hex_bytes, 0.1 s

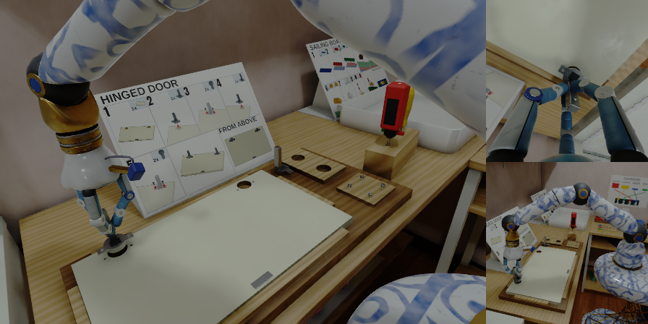R -264 321 404, -1 100 -2, -76 -2 -65, 6, tips 0 -6 145, 12 7 146, -12 6 146. Base. Camera 416, -4 48 88, 100 9 0

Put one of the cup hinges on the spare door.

80380281E800800800FFF800800800800800800800800800800800800
